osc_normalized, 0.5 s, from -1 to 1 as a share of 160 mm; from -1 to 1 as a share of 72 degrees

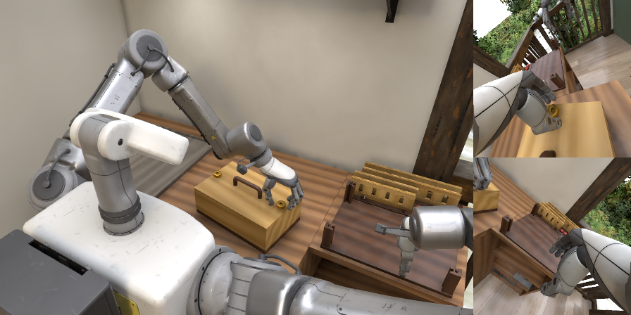R 447 -442 176, 0 0 -100, 100 9 0, 70, tips 12 8 134, 25 94 136, 6 94 135, -11 94 131. L 528 -97 130, 0 0 -100, -32 95 0, 40, tips 14 -23 134, 23 -78 135, 6 -81 135, -11 -74 132. Base. Camera -244 -403 866, 71 42 -57, 50 -87 -2

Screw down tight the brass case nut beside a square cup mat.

[0.000, 0.000, 0.000, 0.000, 0.000, 0.000, -0.35, 0.000, 0.000, 0.000, 0.000, 0.000, 0.000, 0.000, 0.000, 0.000, 0.000, 0.000, 0.000, 0.001, -0.003, 0.488, 0.000, 0.000, 0.000, -0.35, -0.007, 0.072, 0.004, 0.009, -0.073, 0.004, 0.001, -0.062, 0.002, 0.000, -0.109, 0.001, 0.000, 0.000, 0.000]
